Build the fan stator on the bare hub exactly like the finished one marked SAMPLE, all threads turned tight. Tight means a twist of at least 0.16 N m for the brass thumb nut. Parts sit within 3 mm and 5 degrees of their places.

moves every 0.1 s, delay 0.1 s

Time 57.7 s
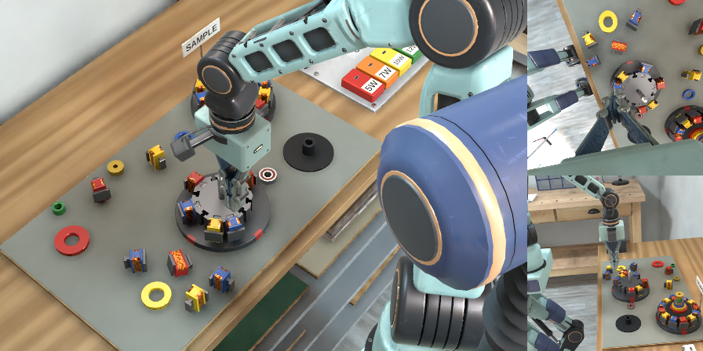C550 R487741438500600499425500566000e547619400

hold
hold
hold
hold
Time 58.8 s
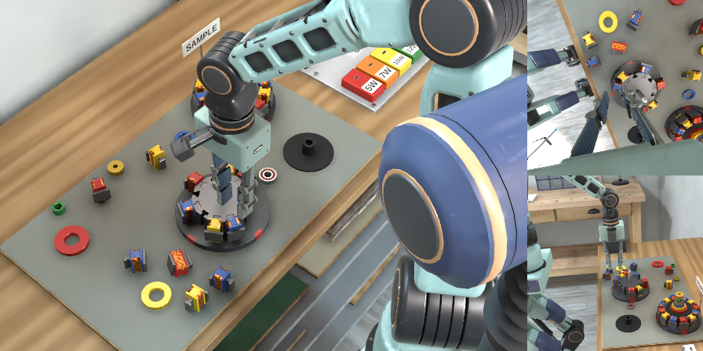C550 R487741438500600500425500566030e547619400

R494500494 B500491500
R494500493 B500489500
R493500491 B500488500
R492500490 B500487500
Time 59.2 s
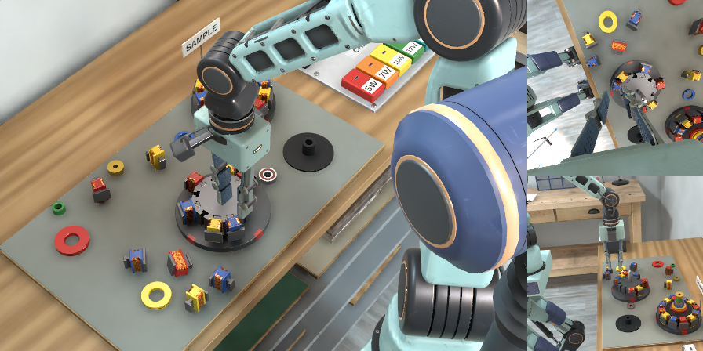C550 R487741438500600500425500566030e548618403

R491500489 B500486500
R490500489 B500485500
R490500488 B500485499
R490500488 B500484499
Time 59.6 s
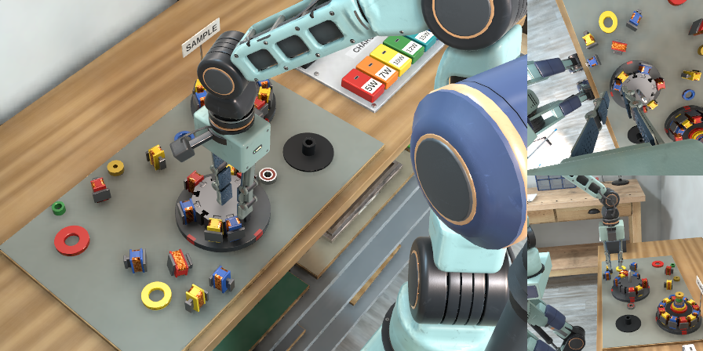C550 R487741438500600500425500566030e550618407

R489500487 B500484500
R489500488 B499484500
R490500488 B499484500
R490500488 B500484500
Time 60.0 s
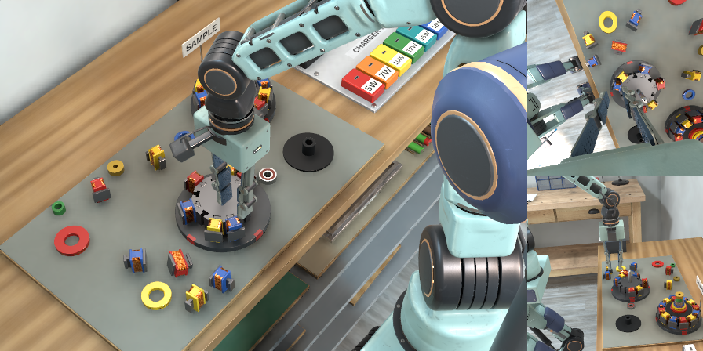C550 R487741438500600500425500567030e553618412

R490500489 B500486500
R491500489 B500487500
R492500489 B500487500
R493500492 B500488500
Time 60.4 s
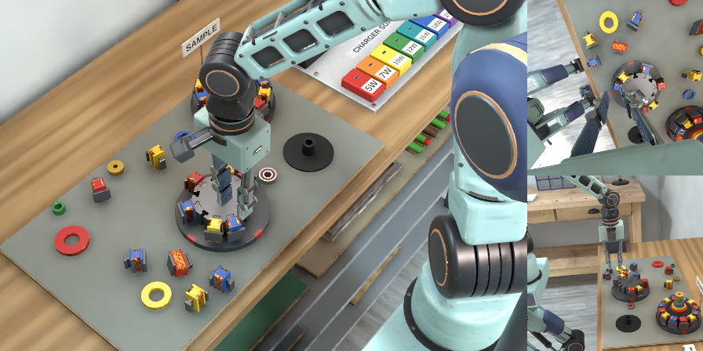C550 R487741438500600500425500567030e555619417

R493500493 B500490500
R494500494 B500492500
R495500495 B500493500
R497500496 B500495499
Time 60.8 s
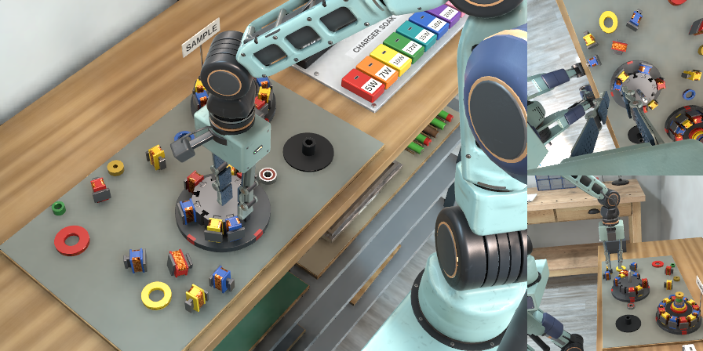C550 R487741438500600500425500567030e556619420

R499500497 B500497499
hold
hold
hold
R500500500501499500500
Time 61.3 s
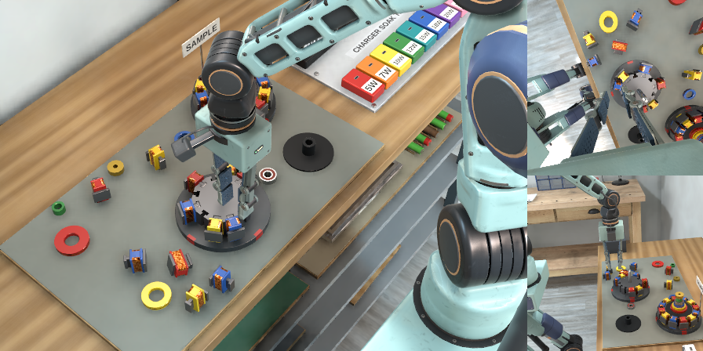C550 R487741438500600500425500567030e556619421

R500500500502498499515
R499501499504494498500
R497502498507490497500
R495505495511486496500
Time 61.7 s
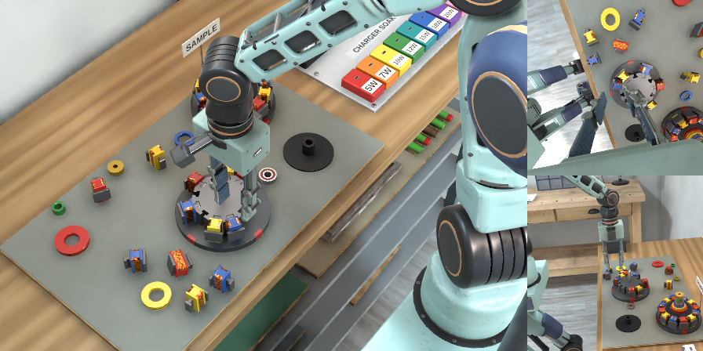C550 R487741438502600504421499562045e555619421

R492508492513483496500
R489511488514482497500
R488512486514482498500
R486514485514482499500
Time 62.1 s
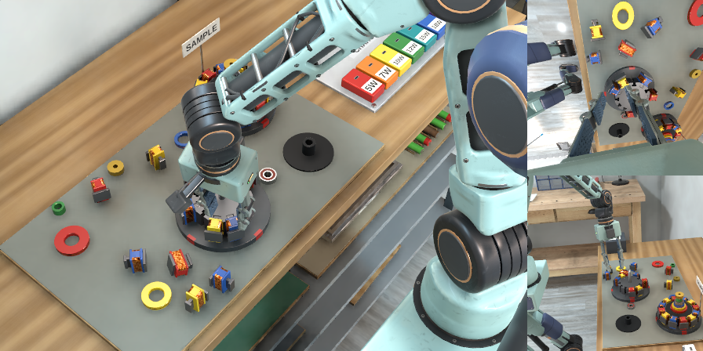C550 R483745434503597524408493539045e549620419

R485515484514482500500
R484516483514482501500
R484515483514481502500
R484514484514481503500
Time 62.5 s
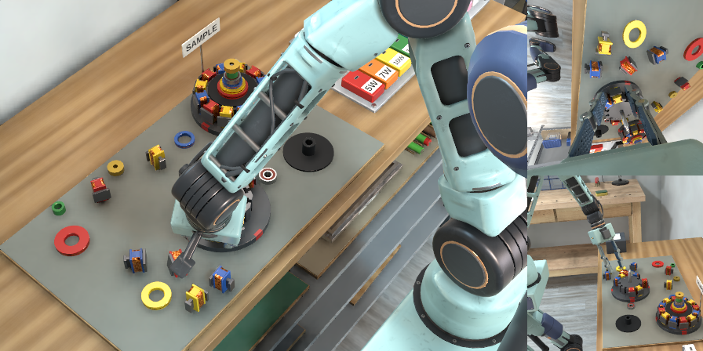C550 R477751427494590544401488511045e537622417

R485512485514482504500
R488511487513482505500e474512493
R490509490513482506500
R493505493511485506500
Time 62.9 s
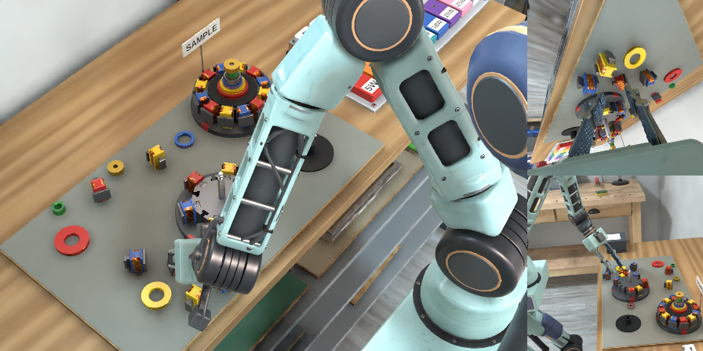C550 R471757421475578557403483481045e525627413

R495503495508487505500
R498501498505492503500
R500500500502496501500
hold
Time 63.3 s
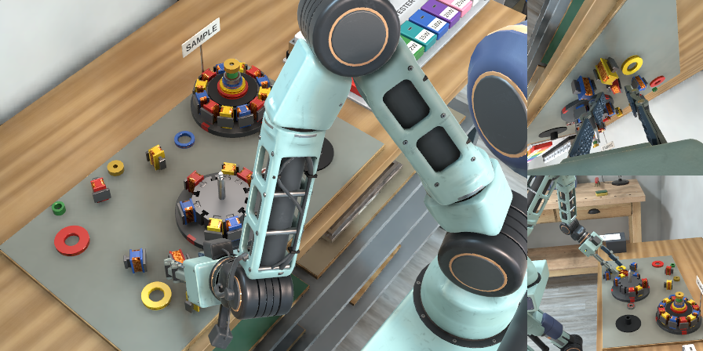C550 R469758420461570560409480464045e519630410

hold
hold
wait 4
R499502503501500500500
R498504506
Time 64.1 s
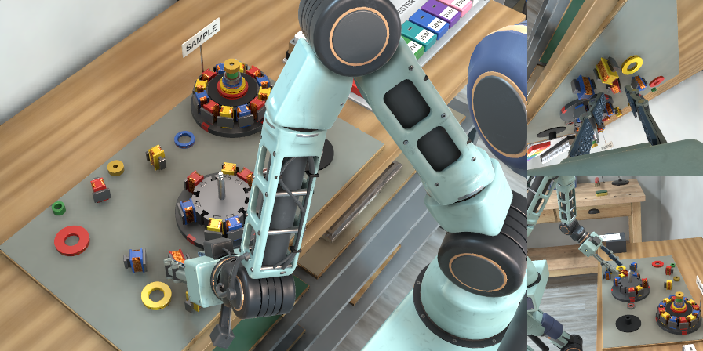C550 R469758420461570560409480463045e519630410

R496507508
R495508508
R495509508
R496508507
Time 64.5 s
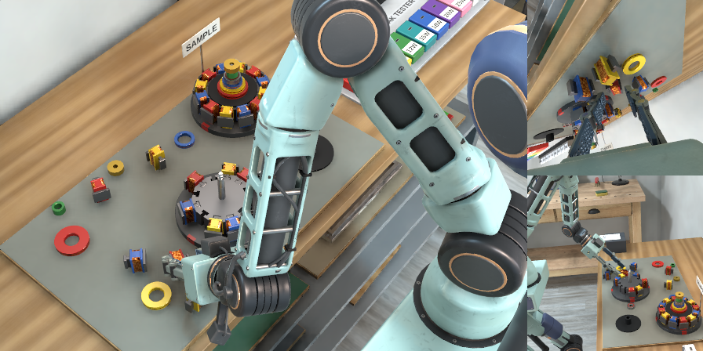C550 R468760423461569560409481463045e516633412

R497506505
R498504503
R499502502
R499501501
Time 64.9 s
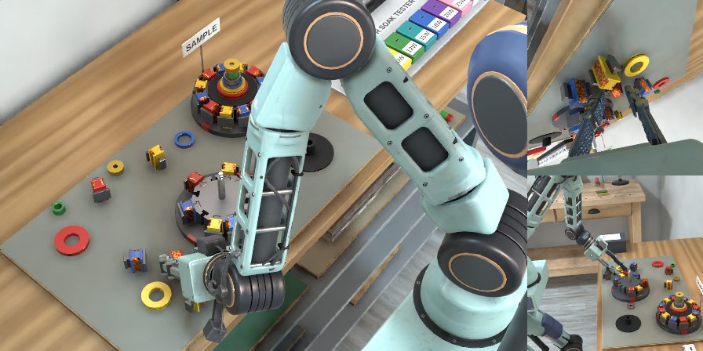C550 R466763425461569560409481463045e514635414

hold
hold
R500500500501500500460
R500500500501500500460
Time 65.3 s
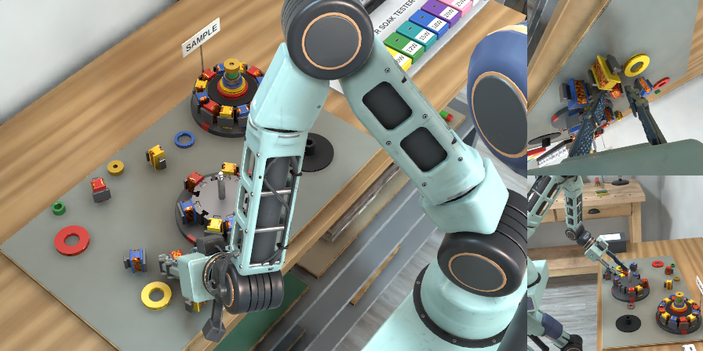C550 R466763425461569560409481463045e514635414

R500500500500500500460
R500500500500500500465
hold
hold
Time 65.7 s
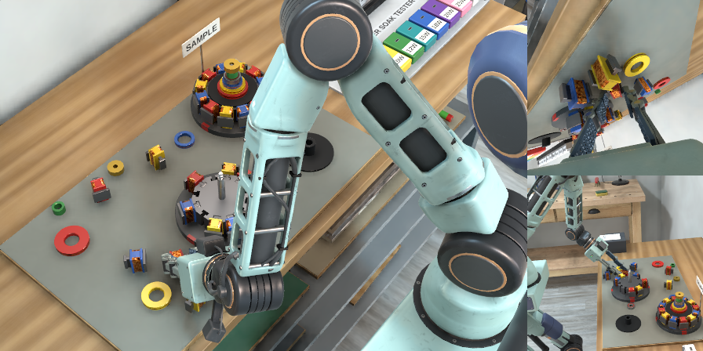C550 R466763425461569561409481463035e513636414

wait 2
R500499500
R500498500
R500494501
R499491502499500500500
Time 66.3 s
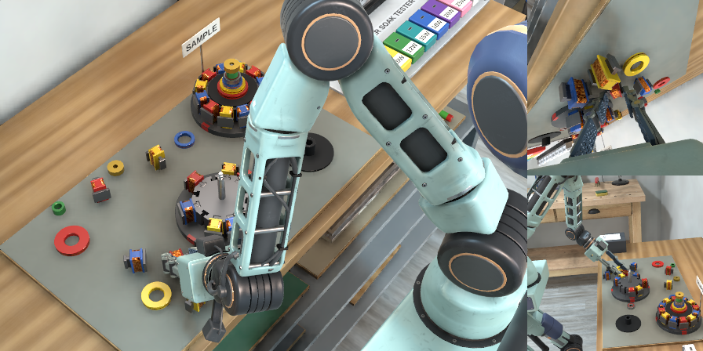C550 R466763425461569561409481463034e514635414

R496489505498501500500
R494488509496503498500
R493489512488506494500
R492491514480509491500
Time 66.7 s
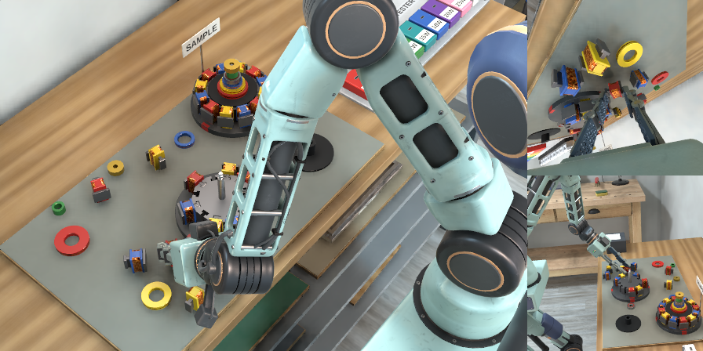C550 R464758428465573558407482467034e520631414

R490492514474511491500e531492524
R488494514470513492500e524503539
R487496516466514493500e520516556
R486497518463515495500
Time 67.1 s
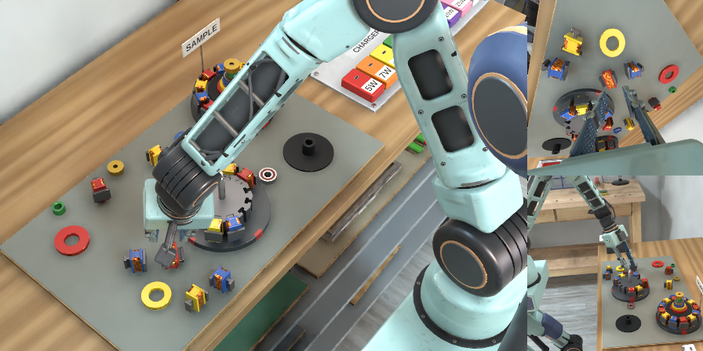C550 R460755434484594529401486491034e532627424

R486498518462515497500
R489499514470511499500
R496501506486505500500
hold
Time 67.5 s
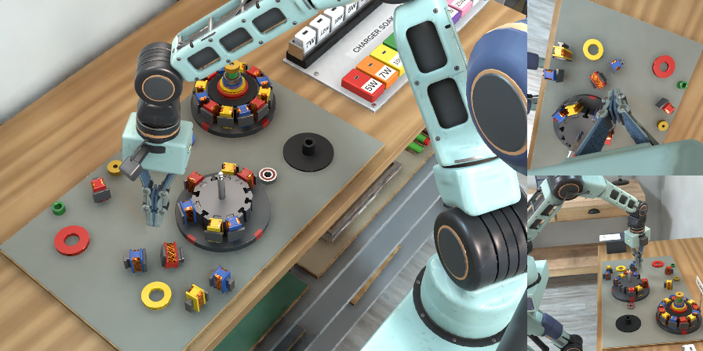C550 R454754441489598485402491515000e539642451

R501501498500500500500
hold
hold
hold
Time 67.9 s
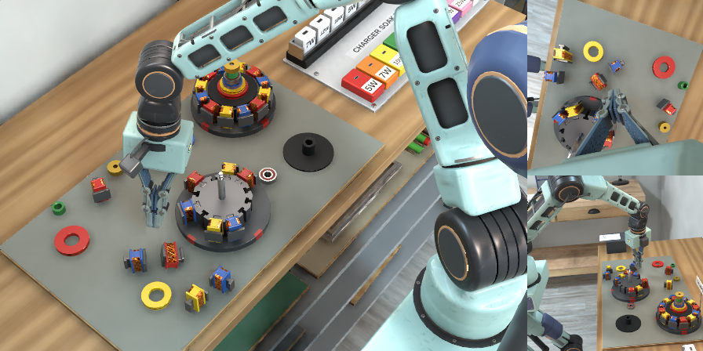C550 R454754441489598485402491516000e539643453

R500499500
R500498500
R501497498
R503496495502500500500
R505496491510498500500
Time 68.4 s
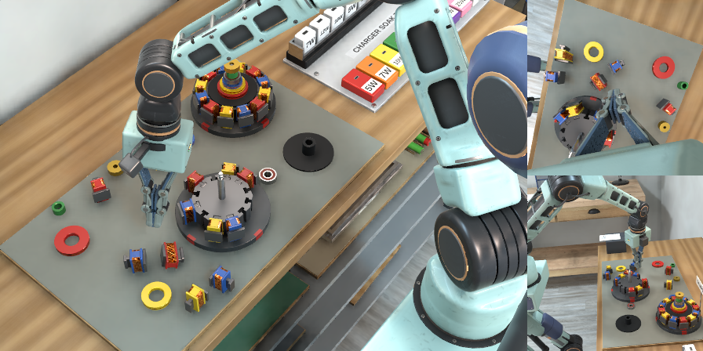C550 R454754440489598485402491515000e539643452

R508497485520496500500
R510500481529494501500
R511501481533493502540e481470435
R511503480535492503540e478482441
